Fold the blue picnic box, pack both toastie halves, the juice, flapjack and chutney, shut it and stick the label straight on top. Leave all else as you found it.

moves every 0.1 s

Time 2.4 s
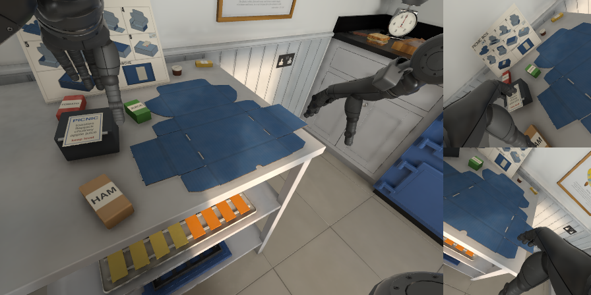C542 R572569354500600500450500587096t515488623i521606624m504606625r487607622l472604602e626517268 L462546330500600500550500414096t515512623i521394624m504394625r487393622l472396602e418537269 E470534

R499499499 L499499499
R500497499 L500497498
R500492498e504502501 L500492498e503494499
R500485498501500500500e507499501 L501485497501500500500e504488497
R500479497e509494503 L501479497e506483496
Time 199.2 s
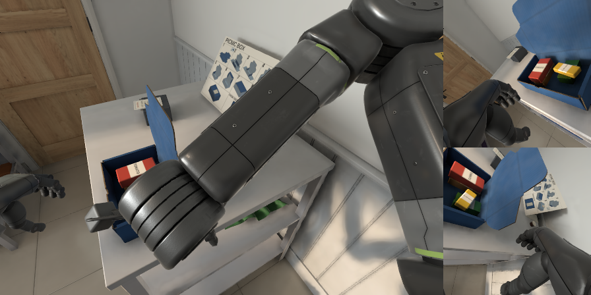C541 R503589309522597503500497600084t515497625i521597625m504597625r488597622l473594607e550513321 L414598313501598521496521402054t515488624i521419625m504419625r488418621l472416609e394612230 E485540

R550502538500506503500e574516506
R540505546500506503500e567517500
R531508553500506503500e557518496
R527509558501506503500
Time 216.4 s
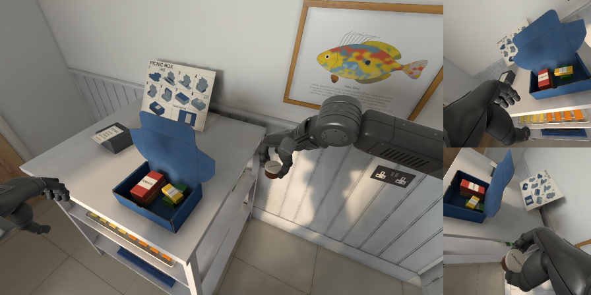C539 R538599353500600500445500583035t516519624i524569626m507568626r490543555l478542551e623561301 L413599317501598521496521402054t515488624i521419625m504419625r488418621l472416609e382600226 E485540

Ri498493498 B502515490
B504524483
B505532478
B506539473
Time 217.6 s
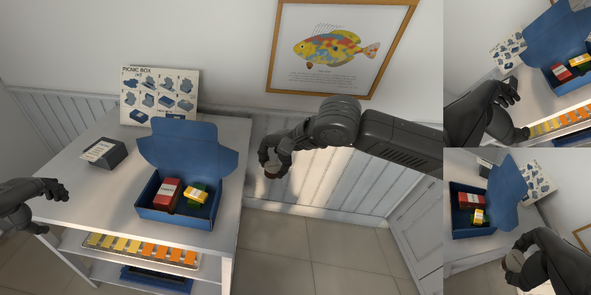C539 R537599353500600500444500583035t516519624i523569625m507568626r490543555l478542551e625562304 L412599317501598521496521402054t515488624i521419625m504419625r488418621l472416609e385600224 E485540

B511564454
B511563456
B511561457
B510557460
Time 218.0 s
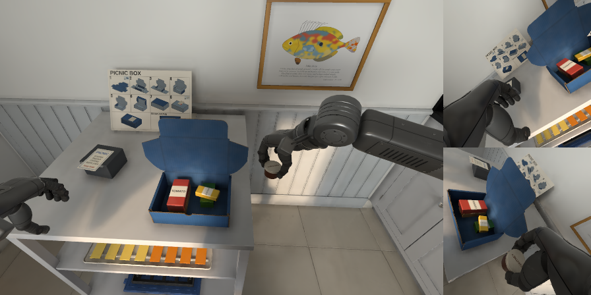C539 R537599353500600500444500583035t516519624i523569625m507568626r490543555l478542551e623562301 L412599317501598521496521402054t515488624i521419625m504419625r488418621l472416609e381600226 E485540

B509553462
B507547467
B506543470
B506536475
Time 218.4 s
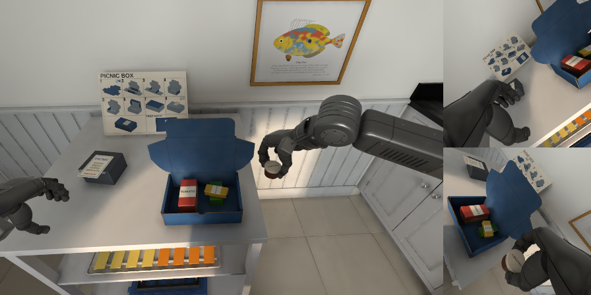C539 R537599353500600500444500583035t516519624i523569625m507568626r490543555l478542551e624562302 L413599317501598521496521402054t515488624i521419625m504419625r488418621l472416609e384600225 E485540

B505529480
B503520486
B501513491
hold
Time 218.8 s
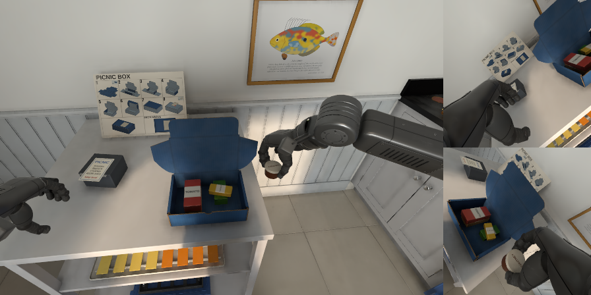C539 R538599353500600500445500583035t516519624i523569625m507568626r490543555l478542551e624561301 L413599317501598521496521402054t515488624i521419625m504419625r488418621l472416609e382600226 E485540

hold
hold
hold
hold
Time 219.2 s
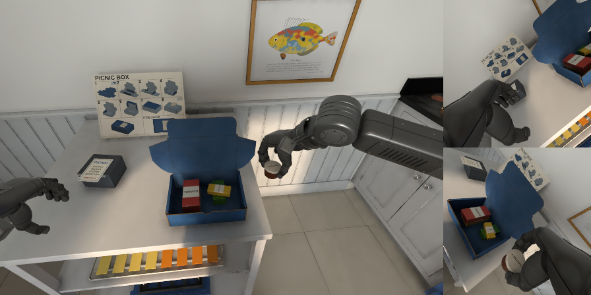C539 R537599353500600500444500583035t516519624i523569625m507568626r490543555l478542551e622562301 L412598317501598521496521402054t515488624i521419625m504419625r488418621l472416609e380600225 E485540

hold
E508500
E531501
E559502
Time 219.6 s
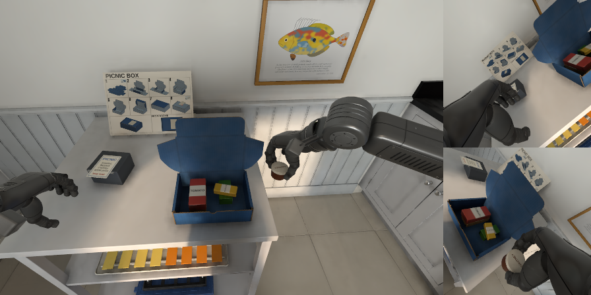C539 R545599350500600500450500587035t516519624i523569625m507568626r490543555l478542551e626562293 L418599323502598520490521403054t515488624i521419625m504419625r488418621l472416609e381600234 E489540

E577503
E573503
E549502
hold
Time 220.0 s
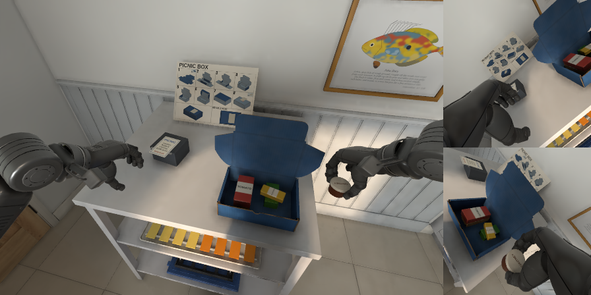C540 R576598335500600500476500597035t516519624i523569625m507568626r490543555l478542551e638561257 L446598343508598519463521409054t515488624i521419625m504419625r488418621l472416609e386599268 E505540

hold
hold
hold
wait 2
R490508505500490500500
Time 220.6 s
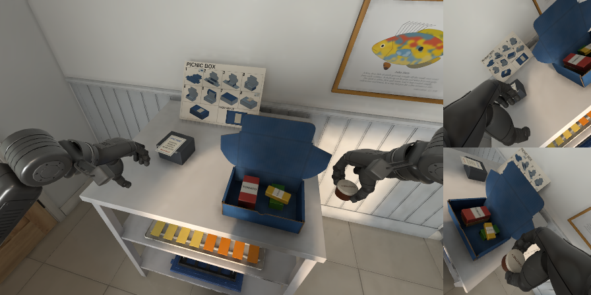C540 R578599333500600500478500597035t516519624i523569625m507568626r490543555l478542551e639561255 L448598344508598519462521410054t515488624i521419625m504419625r488418621l472416609e386599270 E506541

R480516510500480500500
R474522513500475500500
R473522514500474500500t500514497m500492496
R473522514501474500500t500516497i499492498m500491496
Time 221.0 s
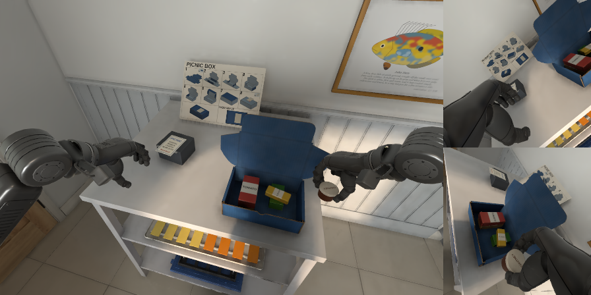C540 R569606338500600499449501586035t516518624i523569625m507568625r490543555l478542551e636566262 L448598344508598519462521410054t515488624i521419625m504419625r488418621l472416609e386599270 E506541

R473521513501474500500t500518497i499491498
R474521512500474500500
R473522513500474500500
R474522513501474500500
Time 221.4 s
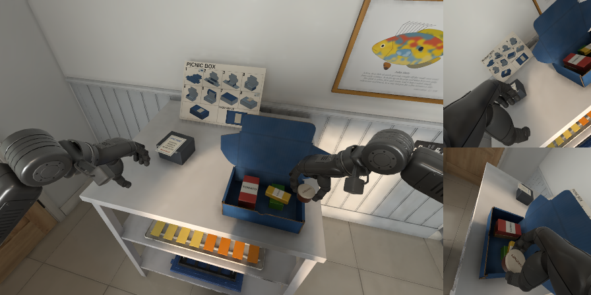C540 R558615343500600499423501563034t515518624i523568625m507567625r490543555l478542551e630571272 L448598344508598519462521410054t515488624i521419625m504419625r488418621l472416609e387599270 E506541

R473521513501473501500
R474521513500473500500
R475520512500475500500e474511528
R484513508501484500500
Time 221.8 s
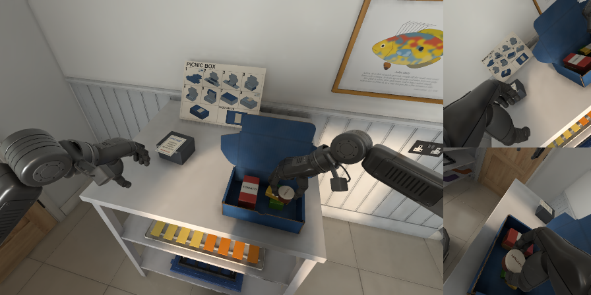C540 R549623348500600499407500536034t515518624i523568625m507567625r490543555l478542551e620577283 L448598344508598519462521410054t515488624i521419625m504419625r488418621l472416609e387599270 E506541

R493504503
R500499499
Rt501513498i499494499m499494498
hold
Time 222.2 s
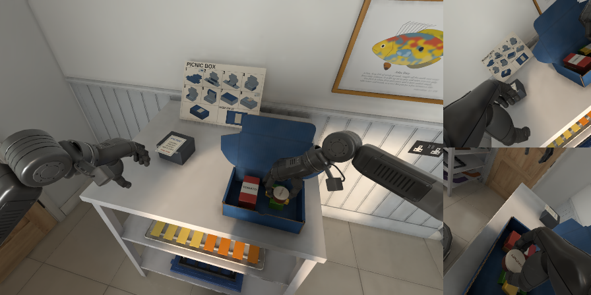C540 R546625349500600500404500527035t515518624i523569625m507567625r490543555l478542551e618578285 L448599344508598519462521410054t515488624i521419625m504419625r488418621l472416609e387599269 E506541

hold
hold
R501499499
R502499499
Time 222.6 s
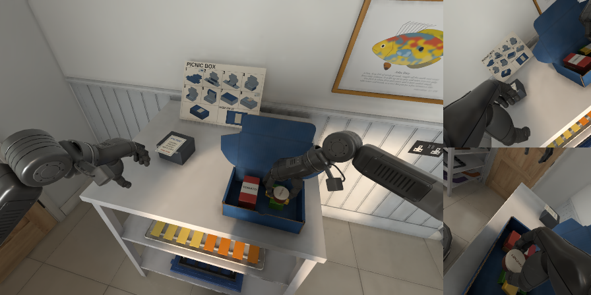C540 R546625349500600500404500527035t515518624i523569626m506568625r490543555l478542551e618578285 L448599344508598519462521410054t515488624i521419625m504419625r488418621l472416609e387599269 E506541

hold
hold
hold
R500514499
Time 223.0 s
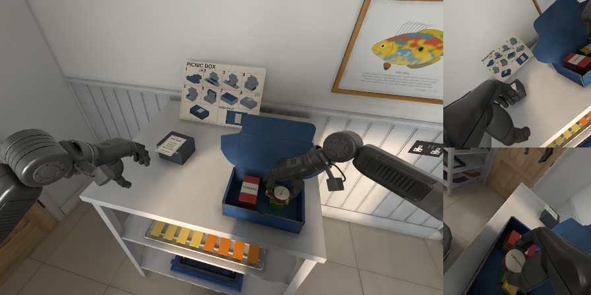C540 R547626349500600500404500527035t515518624i523569626m506568625r490543555l478542551e618578285 L448599344508598519462521410054t515488624i521419625m504419625r488418621l472416609e387600269 E506541

R500530499
R500541498
R501541498
R501538498
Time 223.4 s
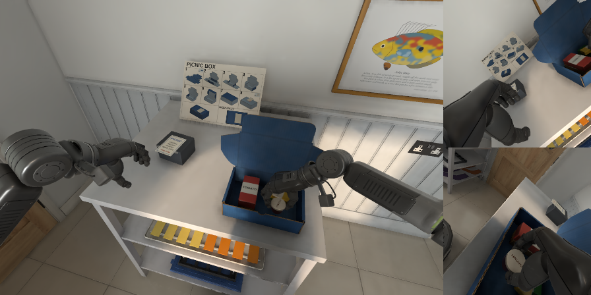C540 R546639349500600500404500527035t515518624i523569626m506568625r490543555l478542551e616584284 L448599344508598519462521410054t515488624i521419625m504419625r488418621l472416609e387600269 E506541

R501532499
R500524499
R500516499e497504501
hold
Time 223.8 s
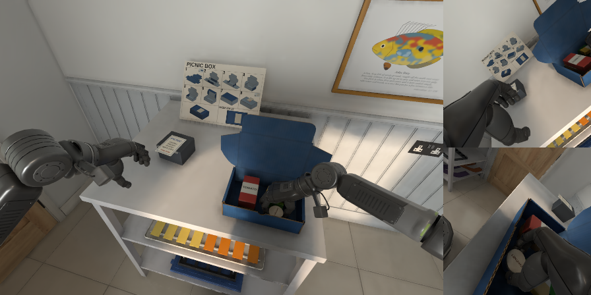C540 R547651349500600500404500527035t515518624i523569626m506568625r490543555l478542551e614589283 L448599344508598519462521410054t515488624i521419625m504419625r488418621l472416609e387599269 E506541

R501501499
R501499499
hold
R500499499
hold
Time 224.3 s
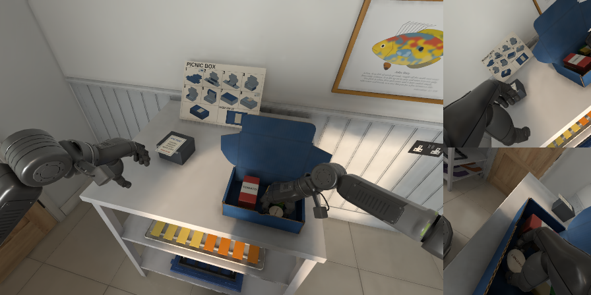C540 R547651349500600500404500527035t515518624i523569626m506568625r490543555l478542551e614588283 L448599344508598519462521410054t515488624i521419625m504419625r488418621l472416609e387599270 E506541

hold
hold
R500499498
hold
R500499499
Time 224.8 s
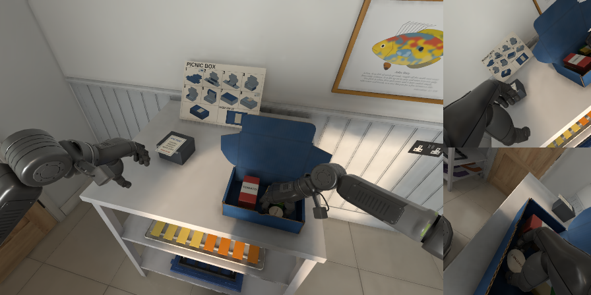C540 R546651349500600500404500527035t515518624i523569626m506568625r490543555l478542551e615588283 L448599344508598519462521410054t515488624i521419625m504419625r488418621l472416609e387599269 E506541

hold
hold
Rt500507499i500497499m500497499
Rt499500500i500499500m500499500
Rt500499500i500501500m500501500
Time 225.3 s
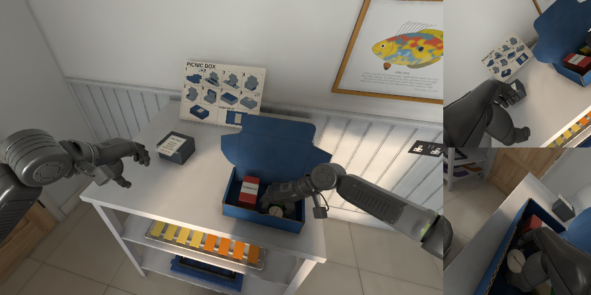C540 R546651349500600500404500527036t515518624i523569626m506568625r490543555l478542551e614588283 L448599344508598519462521410054t515488624i521419625m504419625r488418621l472416609e387599269 E506541

Rt500499500i500502500m500502500
Rt500499500i500503500m500502500
Rt500498500i500503500m500503500
Rt500493500i500510500m500510500r500500503l500499503
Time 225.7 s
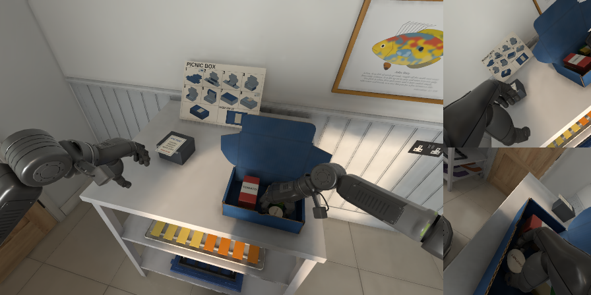C540 R546651349500600500404500527041t515516625i523572626m506571625r490543555l478542551e614588283 L448599344508598519462521410054t515488624i521419625m504419625r488418621l472416609e387599270 E506541

Rt500495500m500510500r500499504
Rt500498500r500498507l501498506
Rt500501500r500499503l501499503
Rr500500502l500500503
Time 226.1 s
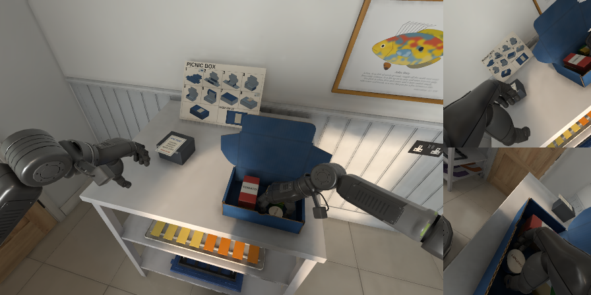C540 R546651349500600500404500527054t515512625i523581626m506580625r490541562l478540556e614588283 L448599344508598519462521410054t515488624i521419625m504419625r488418621l472416609e387599270 E506541

Rr500500502l500500502
hold
Rr500500502
Rr500500502l501500501
R500497499 L503498500500500499500t500497500i500503500m500503500r500503500l500503500
R500488499 L517492509498500495500t500495500i500505500m500505500r500505500l500505500
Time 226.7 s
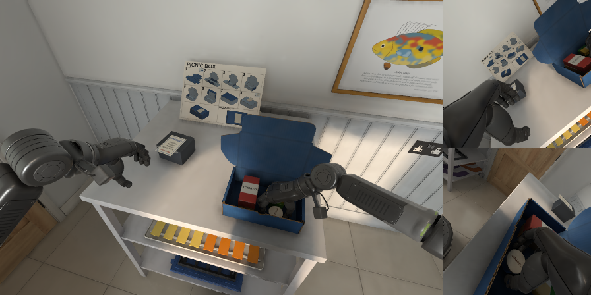C540 R546650349500600500404500527054t515512625i523581626m506581625r490541565l479540559e615588283 L449598345509598519462521410051t515486624i521420625m504420625r488420622l472418609e387600270 E506541

R501477499r500499501l500499501 L532486520495501490500i500505500m500505500r500505500l500505500
R501465499 L542482527494501486500t500496500i500504500m500504500r500504500l500504500
R501458500 L544482528494501485500t500496500m500501500
R500452499 L543483527494500486500t501486498i499507499m500504499
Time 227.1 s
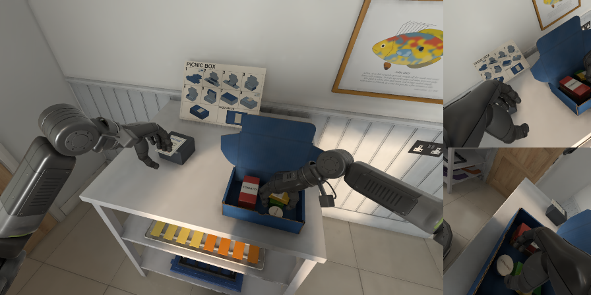C540 R546637349500600501404500527054t515512625i523581626m506581625r490540566l479539560e617584283 L465592355527596510464520409041t515481624i521425625m504425625r488425622l472423609e398602285 E506541

R502450499499501501500 L542483526494500486500t500498500i500502500m500501500
R509457499497507505500 L543484526495500485500t500503500i500499500
R517467501495515509500e515488488 L543485527495500485500t499506501
R524476501493520513500e518491482 L543487527495500486500
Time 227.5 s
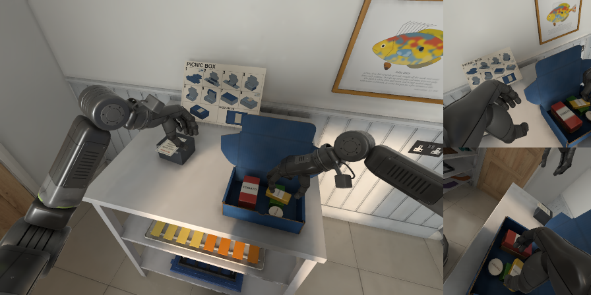C540 R550621349492600496408494539054t515512625i523581626m506581625r490540566l479539560e621578282 L483586366545589502468519407039t515480624i521426625m504426625r488425622l472423609e413602298 E506541

R526477502492521514500 L544487527494500486500
R526478502492521514500 L544488528494500485500
R525478503493521514500 L543489528495500485500
R525479503493521514500 L543491528495500485500
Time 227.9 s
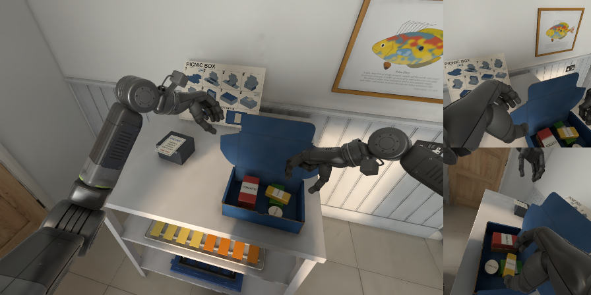C540 R558614350474596492423484562054t515512625i523581626m506581625r490540566l479539560e628575273 L499582376560580496470517406040t515481625i521426625m504426625r488425622l472423609e428600307 E506541

R525479504493521513500 L543493528495500485500
R525480504492521513500 L543495528494500485500e529487514
R525481505492521513500 L540497527495500486500e518482513
R526481507493522514500 L525498518497499491500e508485509
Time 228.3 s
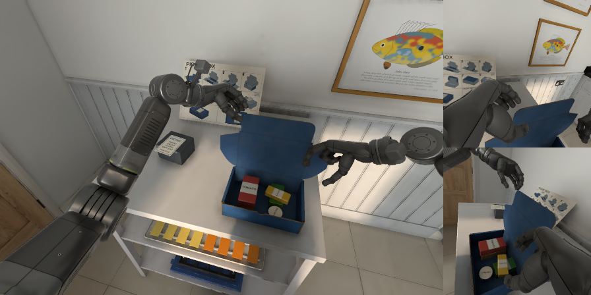C540 R569605353452587493452480585054t515512625i523581626m506581625r490540566l479539560e632573265 L519579388575565488472515405040t515481625i521426625m504426625r488425622l472423609e440594312 E506541

R526483508493521514500 L508499507
R526485508493521513500
R526486509493521513500
R526489511493521513500
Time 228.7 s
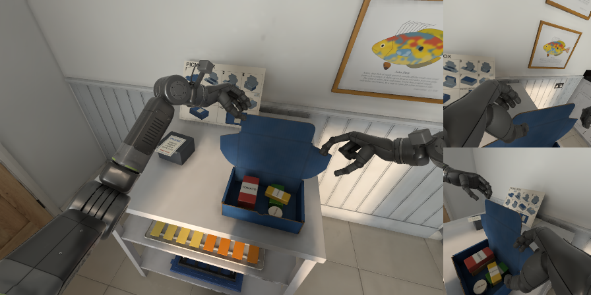C540 R579599357435576501482483597054t515512625i523581626m506581625r490540566l479539560e636571259 L519579389576564489474515405040t515481625i521426625m504426625r488425622l472423609e440593313 E506541

R526493514492521514500
R524498516492521514500
R523502518493522513500
R521506518493522513500
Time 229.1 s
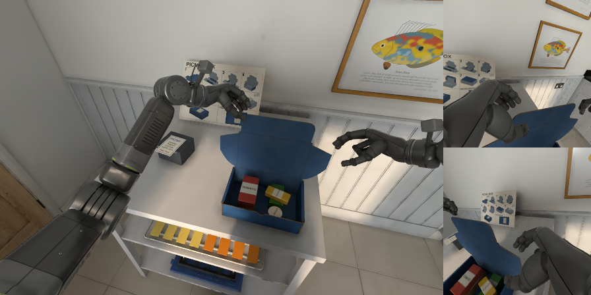C540 R589599364424564515513493599054t515512625i523581626m506581625r490540566l479539560e636570256 L519580389576564489474515405040t515481625i521426625m504426625r488425622l472423609e440593313 E506541

R518508517493520512500
R511506511496513508500
R504502505
R499499500500501501500
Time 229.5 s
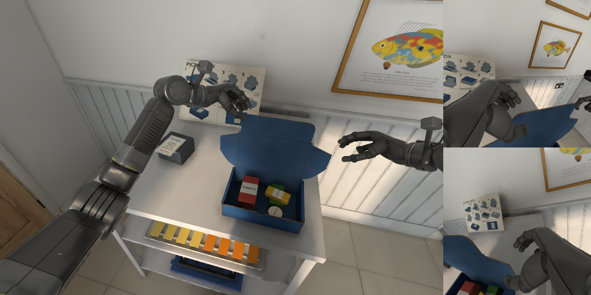C540 R593601369421557523528500596054t515512625i523581626m506581625r490540566l479539560e636571257 L519580389576564489474515405040t515481625i521426625m504426625r488425622l472423609e440593313 E506541

R498498499
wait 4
R498498499 L498497498
R497498499
hold
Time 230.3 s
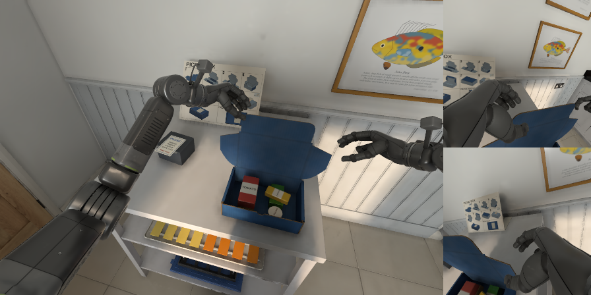C540 R593600369421557523528500596054t515512625i523581626m506581625r490540566l479539560e636571257 L519579389576564489474515405040t515481625i521426625m504426625r488425622l472423609e440593313 E506541

hold
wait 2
Rt500498500i500503500m500502500r500500501
Rt500490501i499512501m500508501r500498512l501499504
Rt500482500i498516501m499517501r498512541l501501526
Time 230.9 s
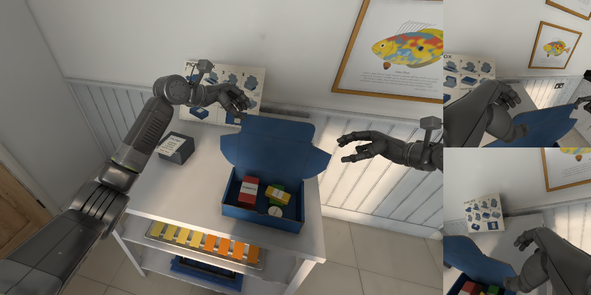C540 R592600369421557523528500596061t514509625i523586626m506584626r491539569l479538561e636571257 L519579389576564489474515405040t515481625i521426625m504426625r488425622l472423609e440593313 E506541

Rt501480498i498520498m498521500r496540553l497524546
Rt501486498m498517499r496564539l491558538
Rr499548515l492559516
Rt500497499r501524500l496540496
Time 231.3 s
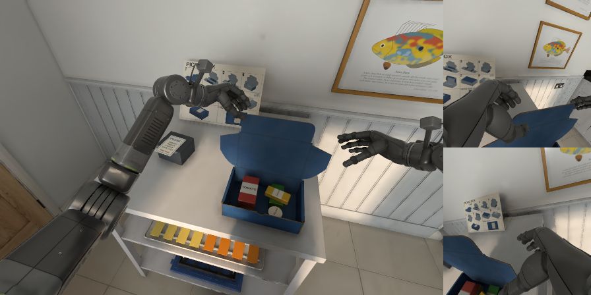C540 R592600369421557523528500596096t515489623i521605624m504605626r486595624l472588609e636571257 L519579389576564489474515405040t515481625i521426625m504426625r488425622l472423609e440593313 E506541

Rr501512498l500515494
R498500499t500506501i500497501m500497500r500502499l501492503 L500500499
R490505501500501499500t500512501i500492501m500492500r500493499l501490505e499498504 L508507497e498499501
R482512504t500516501i500489501m500488500r500490499l500490504 L517514496e501501500
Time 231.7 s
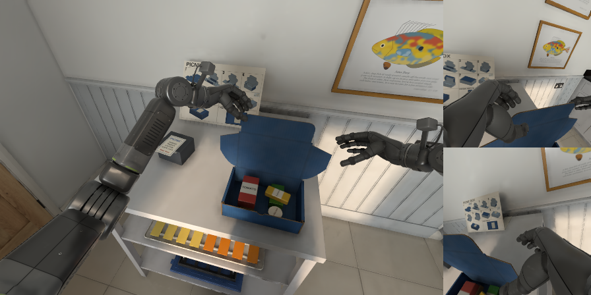C540 R590602369422558523529500596088t515497624i521599626m504600625r487597622l472591609e636571257 L521581388576564489474515405040t515481625i521426625m504426625r488425622l472423609e440593313 E506541

R478514505t500513500i500488500m500488500r500489500l500491501 L520517496e505503499
R479513505t499513500i500489500m500488500r500488500l500488500 L518515496
R481512504t500514500i500489500m500488500r500488500l500490500 L516514496
R483510504t500512500i500489500m500488500r500488500l500497500 L514511496
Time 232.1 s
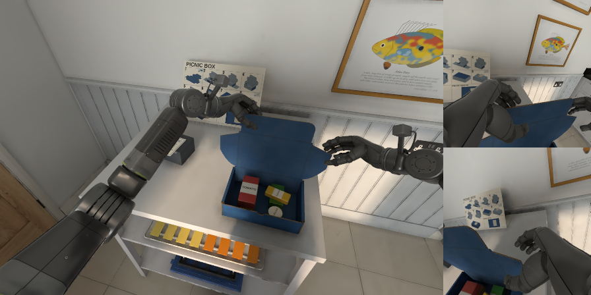C540 R583608372422558523529500596055t515514624i521584626m504585626r487583622l472578609e634572261 L529587387576564489474515405040t515481625i521426625m504426625r488425622l472423609e442595312 E506541

R488507502t500504500i500489500m500488500r500494500l500498500 L509506497
Rt500502500i500495500m500495500r500495500 L503502498
Rt500498500r500496500
Rt500509499i500495499m500498499
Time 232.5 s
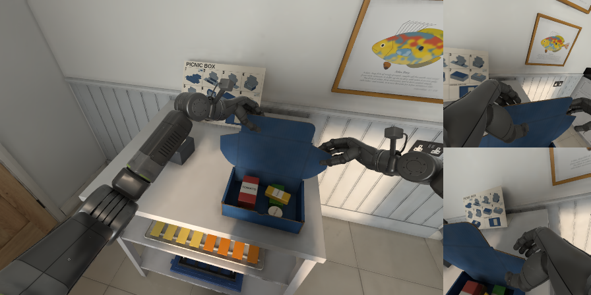C540 R581609372422558524529500596045t515517624i521577626m504577626r487577622l472577609e633573262 L531589387576564489474515405040t515481625i521426625m504426625r488425622l472423609e444596312 E506541

Rt500501500i500497500m500497500
Rt500504500i500495500m500495500r500495500l500495500 Lt500494500i500505500m500505500r500505500l500505500
Rt500503500i500496500m500496500r500495500
Ri500495500m500495500r500495500l500495500 Lt500494500i500505500m500505500r500505500l500505500
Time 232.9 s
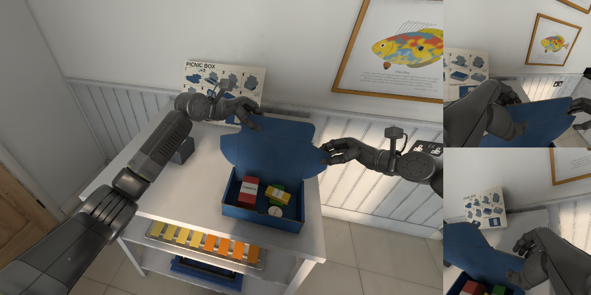C540 R581609372422558524529500596034t515523624i521571625m504572625r488571622l472572609e633573262 L531589387576564489474515405030t515475625i521430625m504430625r488429622l472427609e444596312 E506541

Rt500503500i500495500m500495500r500495500l500495500 Lt500495500i500505500m500505500r500505500l500505500
Rt500503500i500495500m500495500r500495500l500495500 Lt500495500i500505500m500505500r500505500l500505500
Rt500503500i500495500m500495500r500495500l500495500 Lt500495500i500505500m500505500r500505500l500505500
Rt500503500i500495500m500495500r500495500l500495500 Lt500495500i500505500m500505500r500505500l500505500
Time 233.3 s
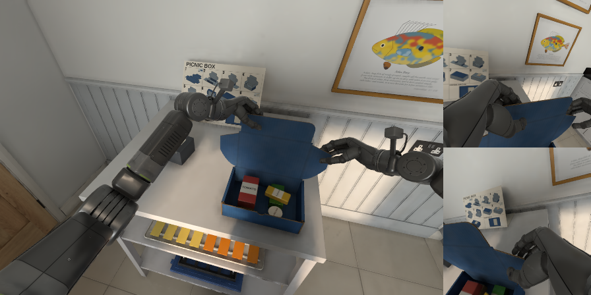C540 R581609372422558524529500596024t515526624i521565625m504565625r488565622l472566609e633573262 L531589387576564489474515405018t515470625i521436625m504436625r488435622l472433609e444596312 E506541

Rt500503500i500495500m500495500r500495500l500494500 Lt500495500i500505500m500505500r500505500l500505500
Rt500504500i500495500m500495500r500495500l500494500 Lt500495500i500505500m500505500r500505500l500506500
Rt500504500i500495500m500495500r500495500l501494500 Lt500495500i500505500m500505500r500505500l501506500
Rt500504500i500495500m500495500r500495500l501494500 Lt500495500i500505500m500505500r500505500l501506500
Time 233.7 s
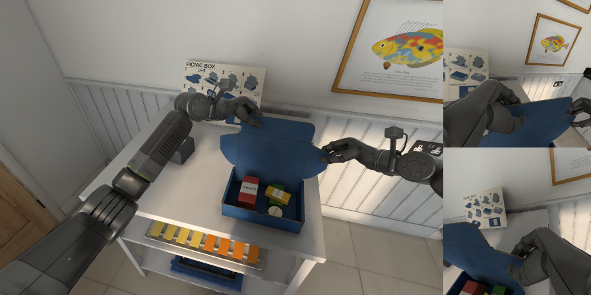C540 R581609372422558524529500596013t515530624i521558626m504559625r488558622l472559609e633573262 L531589387576564489474515405006t515464625i521442626m504443626r488442622l472441609e444596312 E506541

Rt500504500i500495500m500495500r500495500l500494500 Lt500495500i500506500m500505500r500505500l500506500
Rt499504500i500494500m500495500r500495500l500495500 Lt500495500i500506500m500505500r500505500l500505500
Rt499504500i500494500m500495500r500495500 Lt500495498i500503499m500501499r500507500l500505500
Rt500504500m500495500 Lt501485494i499508496m500503498r500505500
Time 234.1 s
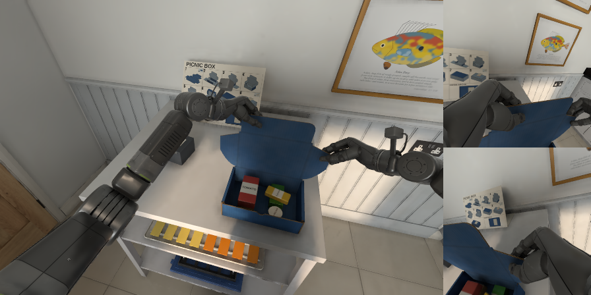C540 R581609372422558524529500596003t515535624i521553626m504553626r487552622l472553609e633573262 L531589387576564489474515405000t515461625i521445626m504447625r488449622l472447609e444596312 E506541

Rt500505500i500499499 Lt503475488i499513494m501505497
Rt500505500 Lt503473487i499515493m501506497r501504498
Rt501508497i499492497m500497498r500496500l500496500 Li499516493r501505498l500501500
Rt502518493i498485495m500494497 Lm500507497
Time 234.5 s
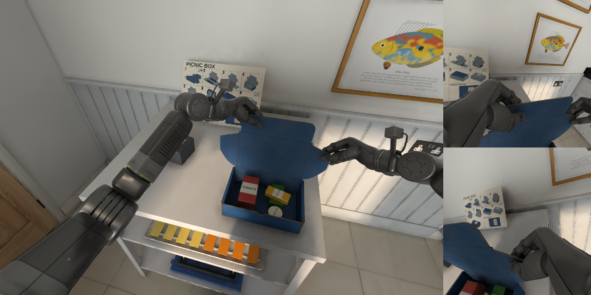C540 R581609372422558524529500596000t515537625i521552626m504552626r487551622l472552610e633573262 L531589387576564489474515405000t516459624i523445626m505447625r488450622l472448609e444596312 E506541

Rt503527487i498481492m500492495r501495498
Rr501495497 Lm500506497
Rt503528487m501492496
Rm501493497
Rr501496498 L499497499
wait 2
